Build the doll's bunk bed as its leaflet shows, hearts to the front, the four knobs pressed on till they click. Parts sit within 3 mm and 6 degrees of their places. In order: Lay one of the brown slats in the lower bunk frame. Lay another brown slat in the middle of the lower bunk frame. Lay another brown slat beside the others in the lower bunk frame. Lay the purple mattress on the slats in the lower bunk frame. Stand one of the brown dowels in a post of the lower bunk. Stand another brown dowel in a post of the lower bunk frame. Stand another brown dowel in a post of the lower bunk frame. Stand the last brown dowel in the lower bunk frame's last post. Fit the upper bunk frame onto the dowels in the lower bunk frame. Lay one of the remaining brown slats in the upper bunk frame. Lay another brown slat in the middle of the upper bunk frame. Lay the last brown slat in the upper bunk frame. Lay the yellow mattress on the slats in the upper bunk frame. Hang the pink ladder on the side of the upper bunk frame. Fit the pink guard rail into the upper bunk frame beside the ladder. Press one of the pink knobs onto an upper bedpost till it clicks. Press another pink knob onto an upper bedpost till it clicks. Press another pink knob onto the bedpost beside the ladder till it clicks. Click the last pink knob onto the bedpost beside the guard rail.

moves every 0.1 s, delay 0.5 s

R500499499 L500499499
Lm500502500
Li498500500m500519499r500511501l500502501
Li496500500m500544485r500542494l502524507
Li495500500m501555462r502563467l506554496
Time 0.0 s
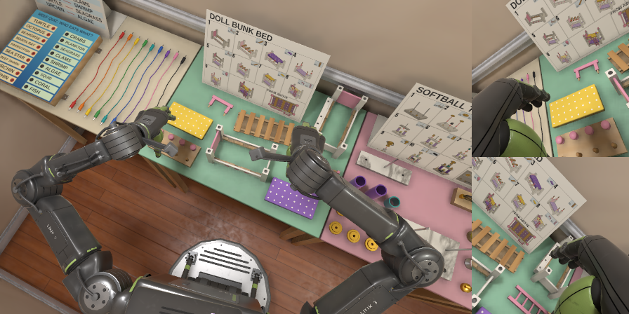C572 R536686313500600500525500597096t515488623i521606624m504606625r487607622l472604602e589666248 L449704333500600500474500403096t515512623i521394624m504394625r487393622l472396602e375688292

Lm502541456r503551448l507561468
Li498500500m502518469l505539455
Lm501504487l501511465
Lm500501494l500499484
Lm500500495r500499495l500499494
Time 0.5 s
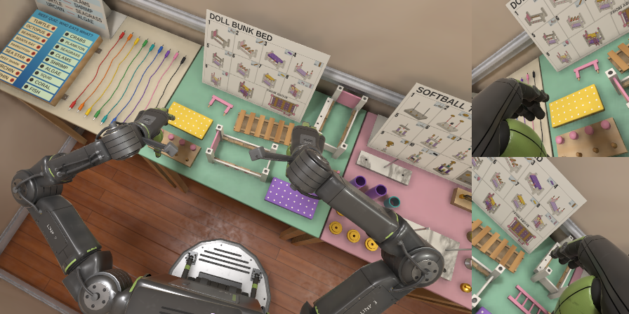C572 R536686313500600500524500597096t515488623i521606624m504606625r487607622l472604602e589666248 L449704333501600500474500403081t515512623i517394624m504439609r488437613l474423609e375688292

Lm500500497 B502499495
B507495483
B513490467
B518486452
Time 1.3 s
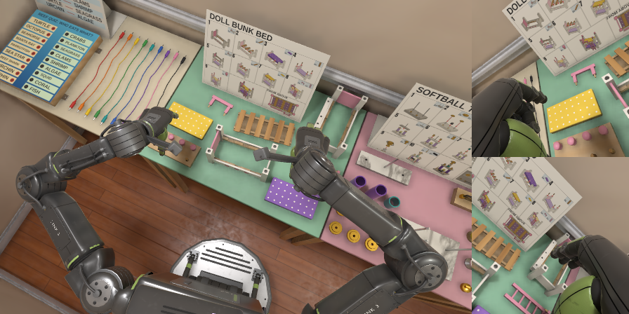C572 R543686312501600500529500596096t515488623i521606624m504606625r487607622l472604602e594666245 L457703336501600500470501405072t515512623i515395624m506456575r490460566l478461560e382688299

B520484445
B516487457
B511492472
B504497488
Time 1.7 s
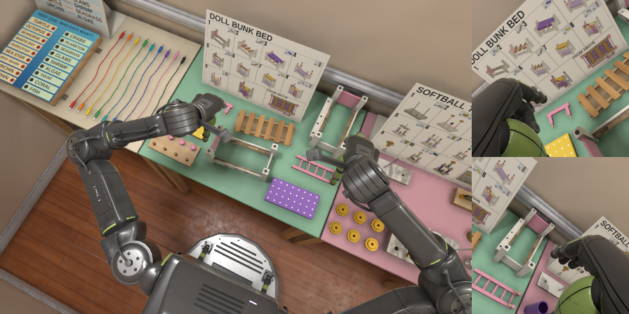C572 R574687305500600500547500588096t515488623i521606624m504606625r487607622l472604602e610666229 L494704345500600500452500412072t515512623i515394624m506456575r490460566l478461560e412688323

hold
hold
hold
hold
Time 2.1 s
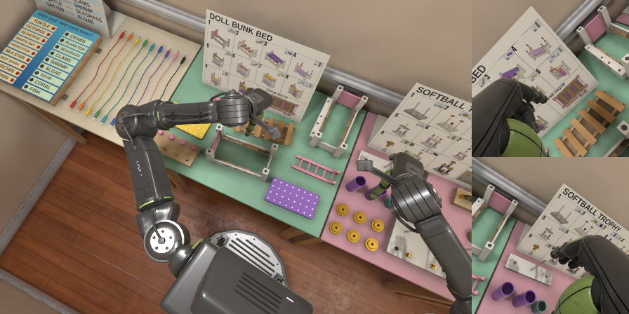C572 R594687296500600500559500581096t515488623i521606624m504606625r487607622l472604602e619666216 L520704346500600500440500420072t515512623i515394624m506456575r490460566l478461560e436688335

hold
hold
hold
hold
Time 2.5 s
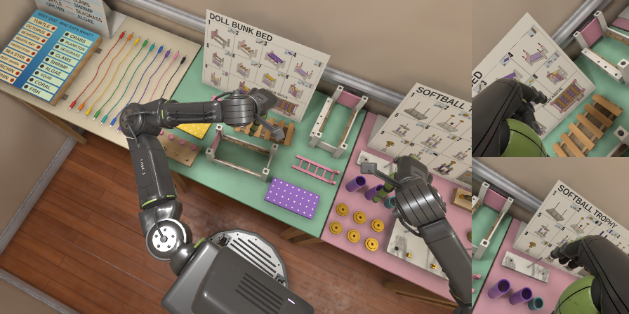C572 R593686295500600500559500581096t515488623i521606624m504606625r487607622l472604602e619666215 L519703346501600500440501420072t515512623i515394624m506456575r490460566l478461560e436688335

L496502504500503500500t500489501i500511501
L493507511500508500500
L489516518500513500500t500486501i500513501
L487524522500518500500t500488500i500513500
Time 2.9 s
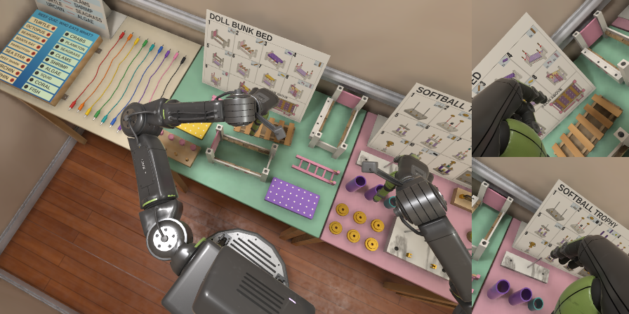C572 R593686295500600500559500581096t515488623i521606624m504606625r487607622l472604602e619666215 L520704346500600500440500420072t515512623i515394624m506456575r490460566l478461560e436688335

L485528524500522500500t500487500i500514500
L485529524500525500500t500487500i500512500
L485530523500526500500t500488500i500512500
L486529522500526499500t500490500i500512500
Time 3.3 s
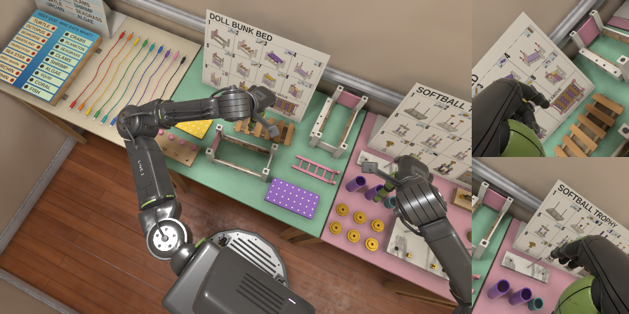C572 R594686295500600500559500581096t515488623i521606624m504606625r487607622l472604602e619666215 L518707351500600500431500427054t515501624i515406625m506456575r490460566l478461560e431691334

L487529521501526499500t500491500i500505500
L488530521501527499500t500493500i500505500
L488532520501527500500t500498499i500505499m500500499r500500499l500500499
L489534518501526500500t501489497i501516496m500500497r500500497l501500498
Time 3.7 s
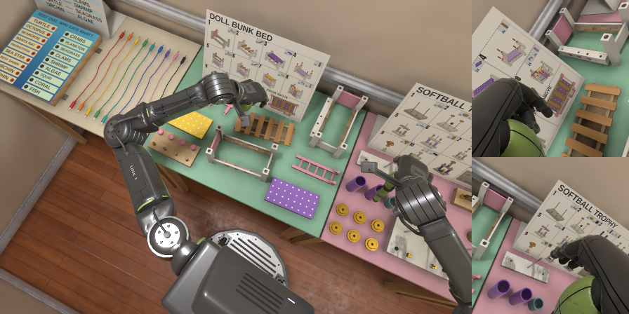C572 R593686295500600500559500581096t515488623i521606624m504606625r487607622l472604602e619666215 L511721362499600499410499456030t515485625i515423625m506456575r490460566l478461560e422697330

L490535515501524500500t500496499i500504499m500500499r500500499l500500499
L492534512501520500500t501487498i501509498m500500498r500500498l500499498
L495527507500515501500t499502501i499496502m500500502r500500501l500500501e515507505
L498518502500510501500t499505502i499493502r500500502
